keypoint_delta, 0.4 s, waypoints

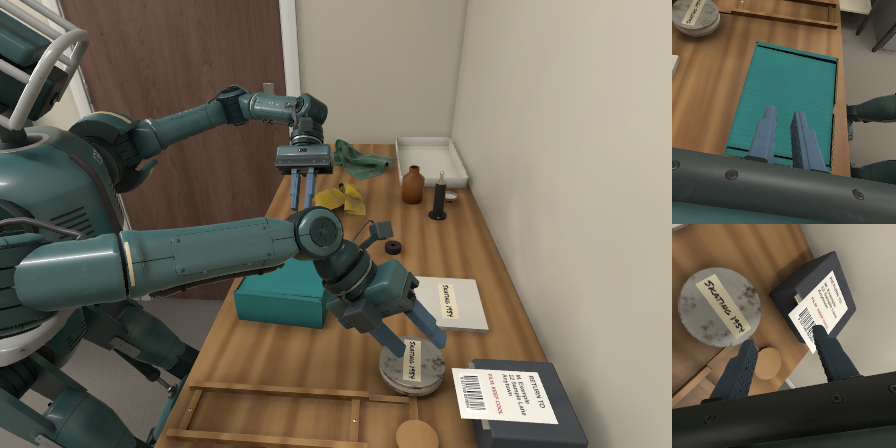R 99 418 397, 64 76 -12, 68 -64 -36, 58. L -77 380 729, -7 69 -72, -98 7 17, 16. Base. Camera 539, -1 50 86, 100 2 0

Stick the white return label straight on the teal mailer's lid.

R505518460534480487526459530 L515502511495486489479489490 B500500500
